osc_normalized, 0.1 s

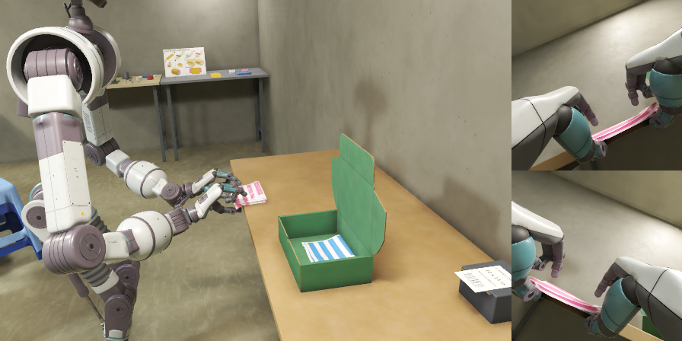R 536 -37 12, 91 19 -37, 37 0 93, 29, tips 21 20 153, 23 84 155, 9 54 93. L 530 86 7, 91 -19 -37, -38 0 -93, 21, tips 21 -29 153, 22 -86 154, 9 -54 93. Base. Camera 406 -1452 666, 13 93 -36, 99 -15 -5

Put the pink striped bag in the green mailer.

[-0.003, 0.001, 0.001, 0.000, 0.000, 0.000, 0.55, 0.000, 0.000, 0.000, -0.002, -0.009, 0.000, 0.000, 0.000, 0.000, -0.003, 0.000, 0.005, 0.000, 0.000, 0.000, 0.75, 0.000, -0.007, 0.000, 0.001, 0.007, 0.003, 0.000, 0.000, 0.000, 0.000, 0.000, 0.000]
